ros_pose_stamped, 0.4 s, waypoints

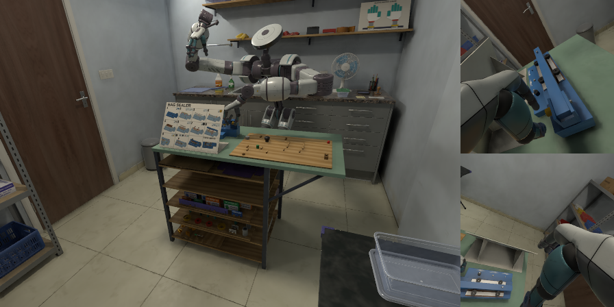R 650 -221 1370, -1 0 -100, 100 0 -1, 119, tips 21 -14 152, 30 130 154, 6 130 155. L 663 45 930, 3 -2 -100, -42 91 -3, 17, tips 21 -32 153, 23 -84 155, 9 -55 93. Base. Camera 1874 995 1395, -71 -57 -41, -61 79 -4
right_pose: {position: {x: 0.6496, y: -0.2207, z: 1.3695}, orientation: {x: -0.707, y: -0.707, z: 0.001, w: 0.003}}
right_gripper: {position: 0.1190}
right_thumb: {thumb_x: 0.0213, thumb_y: -0.0136, thumb_z: 0.1519}
right_index: {index_x: 0.0300, index_y: 0.1296, index_z: 0.1536}
right_middle: {middle_x: 0.0057, middle_y: 0.1303, middle_z: 0.1545}
left_pose: {position: {x: 0.6628, y: 0.0448, z: 0.9305}, orientation: {x: -0.217, y: 0.976, z: -0.011, w: 0.013}}
left_gripper: {position: 0.0173}
left_thumb: {thumb_x: 0.0208, thumb_y: -0.0316, thumb_z: 0.1528}
left_index: {index_x: 0.0234, index_y: -0.0839, index_z: 0.1549}
left_middle: {middle_x: 0.0088, middle_y: -0.0547, middle_z: 0.0931}
base: {forward: 0.0000, left: 0.0000, turn_left: 0.000}

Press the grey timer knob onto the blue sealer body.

right_pose: {position: {x: 0.6495, y: -0.2205, z: 1.3697}, orientation: {x: -0.707, y: -0.707, z: 0.001, w: 0.003}}
right_thumb: {thumb_x: 0.0212, thumb_y: -0.0135, thumb_z: 0.1519}
left_pose: {position: {x: 0.6624, y: 0.0496, z: 0.9662}, orientation: {x: -0.217, y: 0.976, z: -0.011, w: 0.013}}
left_gripper: {position: 0.0165}
left_thumb: {thumb_x: 0.0208, thumb_y: -0.0322, thumb_z: 0.1528}
left_index: {index_x: 0.0232, index_y: -0.0842, index_z: 0.1548}
left_middle: {middle_x: 0.0088, middle_y: -0.0547, middle_z: 0.0932}
base: {forward: 0.0000, left: -0.0002, turn_left: 0.000}
